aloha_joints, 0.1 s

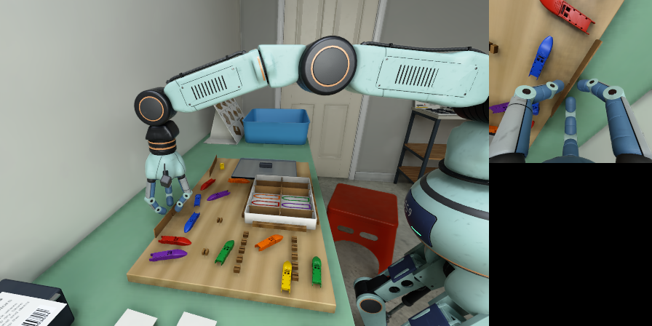R joints -12 68 32 -2 70 11, 682 147 857, 4 0 -100, 100 3 4, 25, tips 0 -20 147, 18 10 147, -18 11 147. Torso joints 274. Base. Camera 378 592 1181, 21 -90 -39, -97 -22 -2
[-0.210, 1.178, 0.566, -0.041, 1.218, 0.192, 0.18, 0.000, -0.020, 0.147, 0.018, 0.010, 0.147, -0.018, 0.011, 0.147, 0.274, 0.000, 0.000, 0.000]

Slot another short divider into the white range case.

[-0.208, 1.178, 0.576, -0.039, 1.202, 0.188, 0.18, 0.000, -0.020, 0.147, 0.017, 0.010, 0.147, -0.017, 0.011, 0.147, 0.274, 0.000, 0.000, 0.000]
